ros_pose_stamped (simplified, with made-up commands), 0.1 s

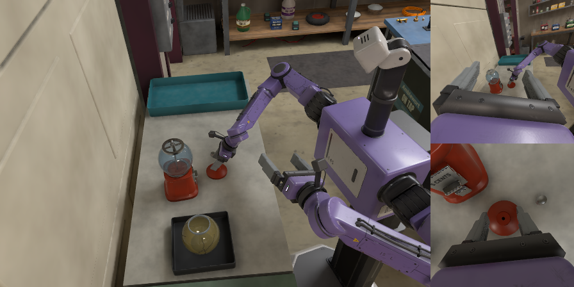R 447 -434 64, 45 -23 -86, -45 -90 0, 60. L 412 78 559, 7 -99 -7, -92 -4 -38, 94. Base. Camera 735 632 1222, -19 -70 -69, -95 32 -6
right_pose: {position: {x: 0.4466, y: -0.4340, z: 0.0640}, orientation: {x: 0.939, y: -0.221, z: 0.256, w: 0.060}}
right_gripper: {position: 0.0600}
left_pose: {position: {x: 0.4122, y: 0.0776, z: 0.5586}, orientation: {x: 0.428, y: -0.593, z: 0.580, w: 0.358}}
left_gripper: {position: 0.0940}
base: {forward: 0.0000, left: 0.0000, turn_left: 0.000}

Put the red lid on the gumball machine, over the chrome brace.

right_pose: {position: {x: 0.4472, y: -0.4339, z: 0.0482}, orientation: {x: 0.939, y: -0.220, z: 0.256, w: 0.060}}
left_pose: {position: {x: 0.4126, y: 0.0777, z: 0.5585}, orientation: {x: 0.428, y: -0.593, z: 0.580, w: 0.358}}
